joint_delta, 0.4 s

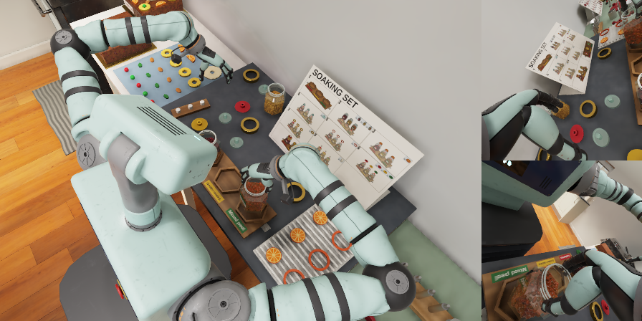R joints 94 51 -67 118 136 -72 -16, 348 -2 996, 0 0 -100, -46 89 0, 55, tips 13 9 105, 17 77 107, 4 75 105. L joints -36 112 51 104 142 -62 -7, 458 367 1053, 0 -1 -100, -76 65 0, 75, tips 12 5 104, 18 -83 105, 3 -83 105. Torso joints 207. Base. Camera 65 -283 1745, 33 42 -84, 80 -59 2

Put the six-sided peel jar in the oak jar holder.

R489476511478569428412485t501524496i499490501m500487498 L500500500501500500500501t500501501i500500500m500500500 B500500500
